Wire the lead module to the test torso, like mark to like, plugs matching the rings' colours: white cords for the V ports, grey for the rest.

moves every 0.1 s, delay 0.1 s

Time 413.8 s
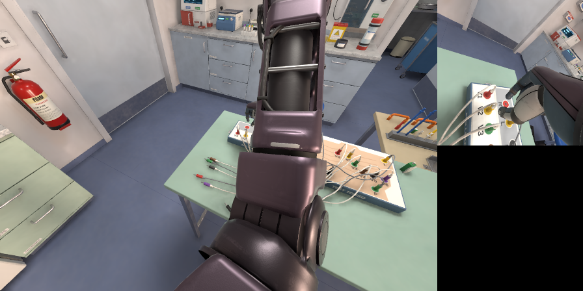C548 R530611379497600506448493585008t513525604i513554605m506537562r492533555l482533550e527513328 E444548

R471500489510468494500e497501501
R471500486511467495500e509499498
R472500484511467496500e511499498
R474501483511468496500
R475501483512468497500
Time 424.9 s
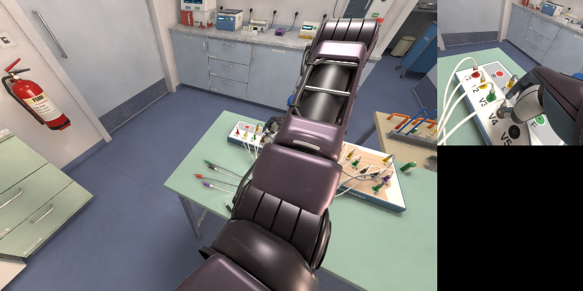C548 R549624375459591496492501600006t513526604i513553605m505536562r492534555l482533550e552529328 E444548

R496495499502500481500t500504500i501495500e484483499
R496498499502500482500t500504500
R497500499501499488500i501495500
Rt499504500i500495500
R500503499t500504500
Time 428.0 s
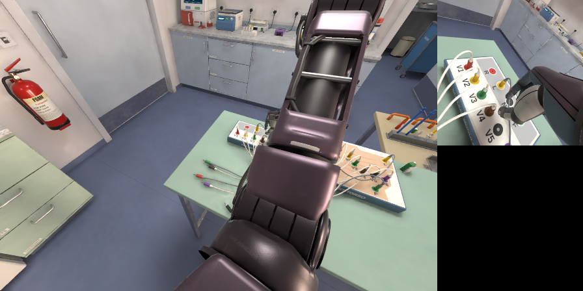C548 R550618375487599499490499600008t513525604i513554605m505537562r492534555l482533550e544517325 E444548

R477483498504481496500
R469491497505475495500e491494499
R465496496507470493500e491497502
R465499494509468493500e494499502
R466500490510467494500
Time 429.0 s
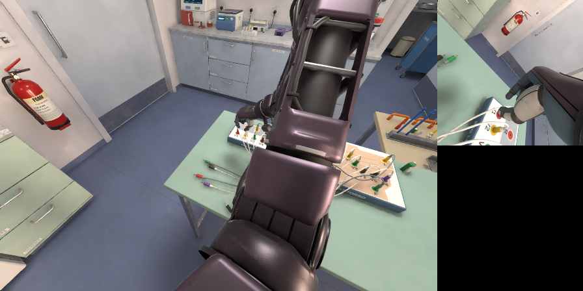C548 R521610369498597522410488542008t513525604i513554605m505537562r492534555l482533550e539510323 E444548

R472503479512466498500e501505504
R473506480513466499500e503509506
R476510480513467501500e504513508
R478514479513467502500e505517510
R481518480513467502500e505523513
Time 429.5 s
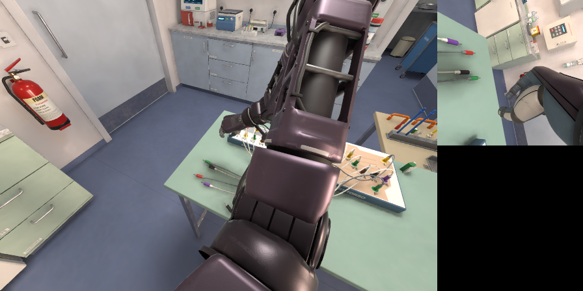C548 R506613359481590539403489477008t513525604i513554605m505537562r492534555l482533550e540514325 E444548

R484522481513467503500e506526514
R487525483513468504500e506530514
R489525484512470505500e506532513
R491524485510474506500e504531512
R493522487508480505500e504527509
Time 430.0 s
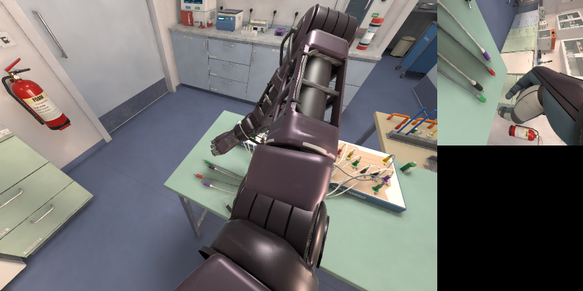C548 R496625349450577539435496424008t513525604i513554605m505537562r492534555l482533550e543528332 E444548

R493518489505486503500
R494514491503491502500
R496508494
hold
hold
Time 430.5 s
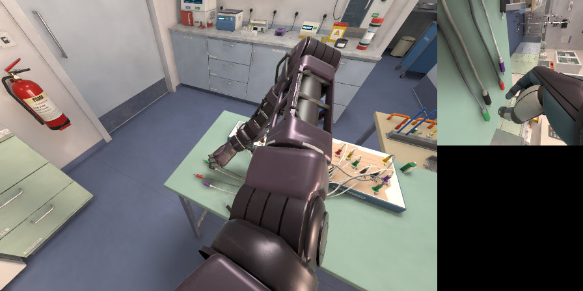C548 R493634344437571532455500411008t513525604i513554605m505537562r492534555l482533550e545539335 E444548

hold
R498511499t500502499i500497499
R497522499500499500500t501507498i501493498m500500498r500500498l501500498
R498522500t500502500i500498500m500499500r500499500l501500500
R499516500t500504499i500496499m500500499r500500499l500500499
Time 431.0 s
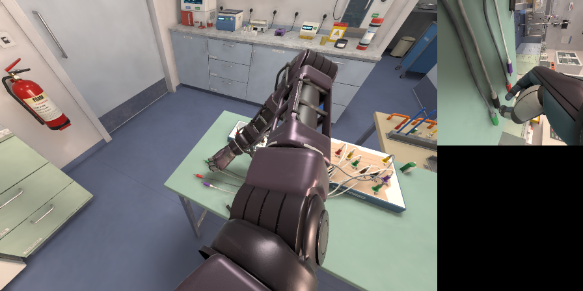C548 R492640344437571532455500410002t513528603i513550604m505537561r492534555l482533549e547544335 E444548

R499509499t500506498i501494498m500500497r500500498l500500498
Rt500506498i501494498m500500497
Rt501506498i501494498m500500497r500500498
R500499499t501507498i501493498m500500497r500500498l501501498
R500494499r500500498
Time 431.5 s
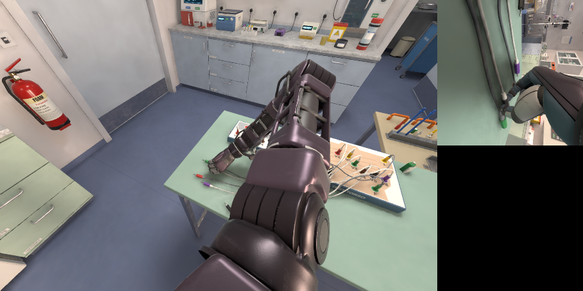C548 R492643344437570532455500411001t512529603i513549604m505536558r492534552l482533547e549549335 E444548

R499488499m500500497r500500498l500500498
R499480499r500500498l500500498
R500477499
R500484499m500500498r500500498l500500498
hold
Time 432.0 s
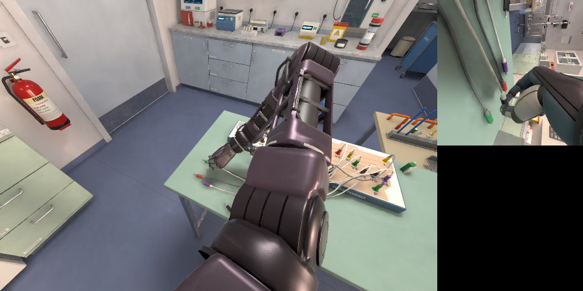C548 R492634344437571532455500411001t512529603i513549604m505537555r492534550l482534545e546541335 E444548

hold
Rm500501499r499501499l500501499
hold
hold
R501493503499502499500t502513496i502488495r500501500
R504486507497505499500t503518493i503483492
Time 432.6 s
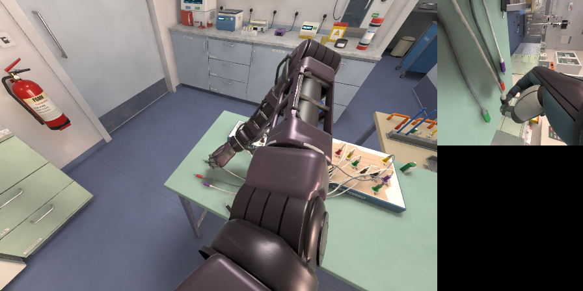C548 R492634344437571532455500411002t512529603i513549604m506538553r491535548l482534543e545539335 E444548

R506480510494509498500r500501499
R508476511490513497500t502518493i503482492r500501499e489477496
R510474513486518496500l500501500e488475495
R511474515483523496500e489476494
R513475516482525497500t504518493
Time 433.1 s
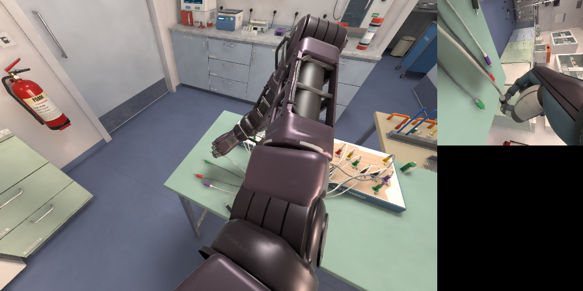C548 R497623350447578532438490422000t511531603i518548604m506538553r492536547l482535543e541528333 E444548

R516477517481526497500t507518493i498483492
R519481517480526498500
R523484517479527499500t509517493i498482491
R525489517479527500500
R527493517479527501500t510518493e500504502
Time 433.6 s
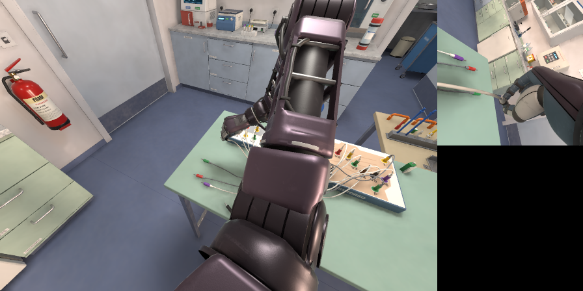C548 R507613359464591522409472468000t509532603i517548604m506538553r492536547l482535543e538520329 E444548

R528497516480526502500e508508502
R529499515480526503500e515509500
R530499513480527504500e519510498
R531500512480527505500e519511497
R532500510480527506500e519511497
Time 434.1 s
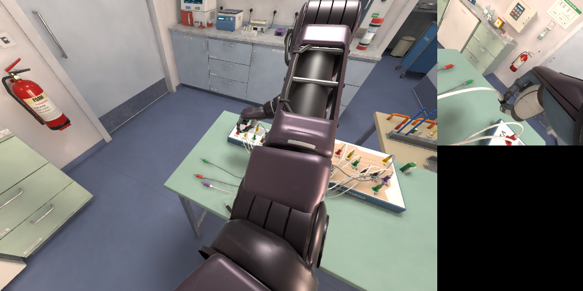C548 R523611367466594502410467527000t513531604i517548604m506538553r492536547l482535543e543523329 E444548

R532500508480526507500e518511497
R532500506481526508500e518511496
R533501504481527508500e518511495
R534501501481527509500e519510494
R534501499482526510500t506520491i500482491e519510493
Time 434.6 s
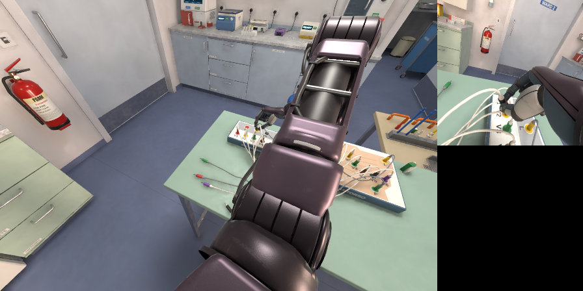C548 R541611371451586489440476577000t514531604i517548604m506538553r492536547l482535543e553528327 E444548

R532505498484524510500e516513495
R529509498486522510500e515516496
R521515499489518509500e513518497
R512519499491514506500
R505519499494509504500t502516493i501486494
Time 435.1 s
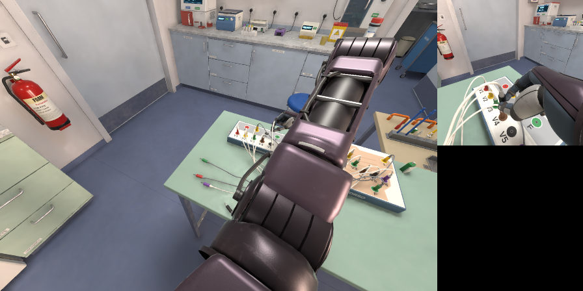C548 R556614371431572491481494598000t517531604i516548604m506538553r492536547l482535543e561535324 E444548

R501517499497505502500t499509497i499492497
R499514499t498507498i499494498
R498510499
R499504500
R499501500t499509497i501493498
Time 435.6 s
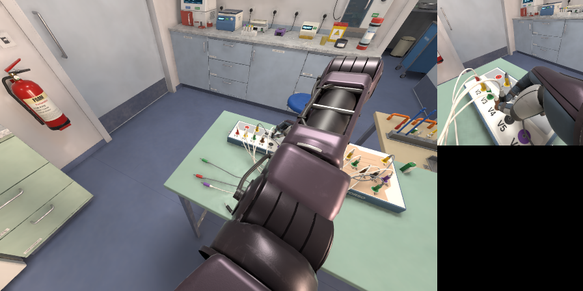C548 R558623371427568493491500600000t516530604i513548604m506538553r492536547l482535543e562542326 E444548

hold
hold
hold
R501507499501500500500
R503513499502500500500
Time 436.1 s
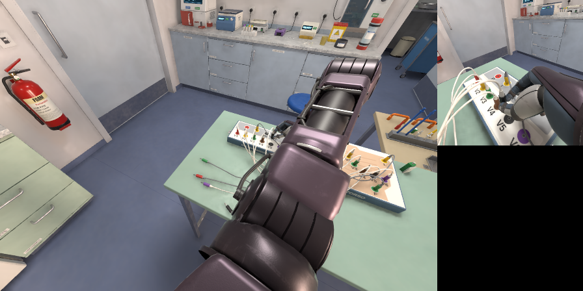C548 R558623371427568493491500600000t515531604i513549605m506538553r492536547l482535543e562543326 E444548

R502513499t499508497i502491497
R500510499
R498507499
R498504500
R499503500
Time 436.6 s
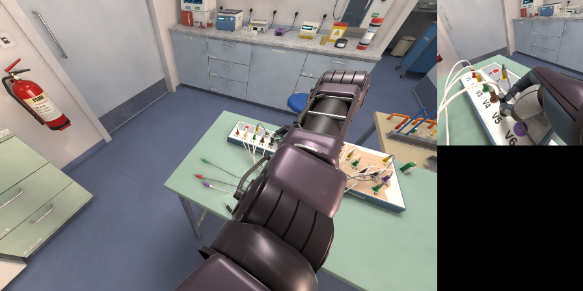C548 R559629371427568494490498600000t514531604i514549605m506538553r492536547l482535543e562549327 E444548

R499503499
hold
hold
R499500499500500500500
hold
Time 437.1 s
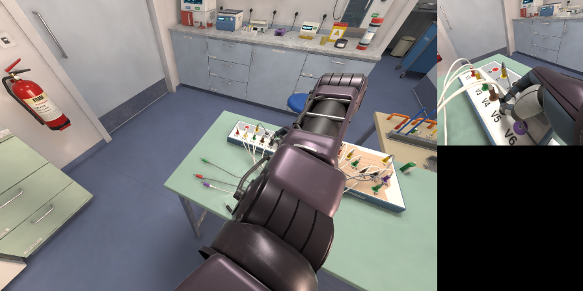C548 R559631371427568494491498600000t514531604i514549605m506538553r492536547l482535543e562550327 E444548

hold
hold
R499501500
R499503500t499507498
R498504500t499508497i501490496
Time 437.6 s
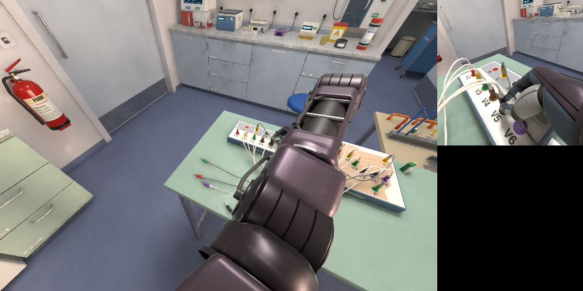C548 R559631371427568494491498600000t514531604i514549605m506538553r492536547l482535543e562551327 E444548

Rt499511496i501488495
Rt500513495i502486494
Rt500515494i502485494
Rt501517493i503483493
Rt501519492i503481491
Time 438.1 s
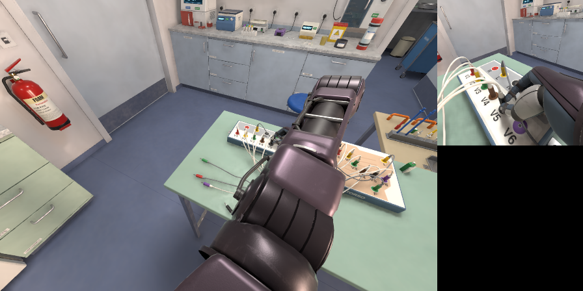C548 R559632371427568494491498600000t513531603i514547604m506538553r492536547l482535543e562552327 E444548

Rt503511496i502489495
Rt503510496
Rt503503499i500495498m500500501r500500501l501499501
Rt502499501i500499500m500500503r500499502l501499502
Rm500499503r500499503l501498502
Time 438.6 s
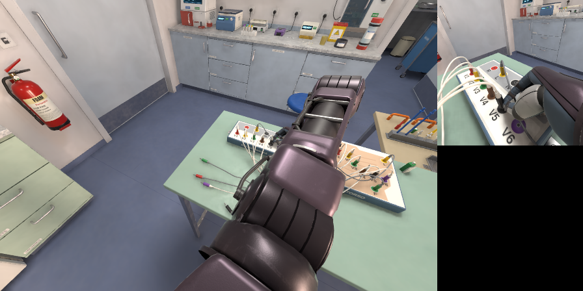C548 R559632371427568494491498600000t511536602i514544603m506538553r492536547l482535543e562552327 E444548

Rt502498501i500501500m500499504r500499503l501499503
Rt502494501i499505501m500499504r500499504l500499503
Rt502491502i499508502m500500504
R497500499t502490502i499508502r500500503
Rt501492501i499507500m500500502r500500502l500500501
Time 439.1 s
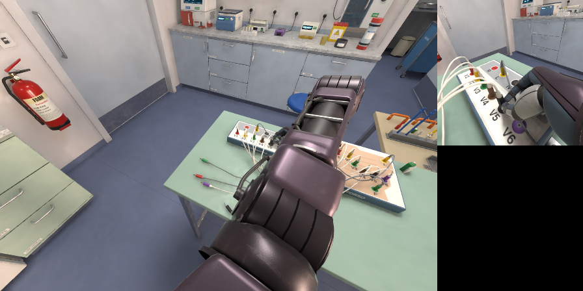C548 R559632371427568494491498600002t512529604i513550605m506536559r492534553l482533547e562552327 E444548

Rt500497500i499503500m500500502l500500501
Ri500501500r500500502l500500501
R499499499t500501500m500500502l500500501
R497494499501500493500l500500501
R496488498501500486500l500500501
